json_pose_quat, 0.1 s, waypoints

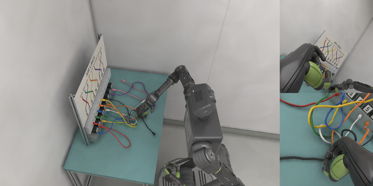R 380 -310 6, -10 11 -99, 99 8 -9, 0, tips 17 38 108, 19 52 108, 7 45 63, -10 43 56, -22 42 51. L 209 180 250, 8 -99 9, -87 -11 -49, 17, tips 17 -25 106, 17 -69 108, 6 -44 75, -10 -40 66, -21 -39 59. Base. Camera 370 875 1746, 1 -64 -77, -100 0 -2
{"right": {"position": [0.380, -0.310, 0.006], "rotation": [0.072, -0.680, -0.730, -0.007], "gripper": 0.000, "thumb": [0.017, 0.038, 0.108], "index": [0.019, 0.052, 0.108], "middle": [0.007, 0.045, 0.063], "ring": [-0.010, 0.043, 0.056], "little": [-0.022, 0.042, 0.051]}, "left": {"position": [0.209, 0.180, 0.250], "rotation": [0.347, 0.364, -0.569, 0.650], "gripper": 0.017, "thumb": [0.017, -0.025, 0.106], "index": [0.017, -0.069, 0.108], "middle": [0.006, -0.044, 0.075], "ring": [-0.010, -0.040, 0.066], "little": [-0.021, -0.039, 0.059]}, "base": [0.000, 0.000, 0.000]}

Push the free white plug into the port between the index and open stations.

{"right": {"position": [0.379, -0.319, 0.005], "rotation": [0.067, -0.680, -0.730, -0.012], "thumb": [0.018, 0.045, 0.103], "index": [0.021, 0.047, 0.105], "little": [-0.021, 0.042, 0.051]}, "left": {"rotation": [0.349, 0.364, -0.567, 0.652], "thumb": [0.017, -0.024, 0.106]}}
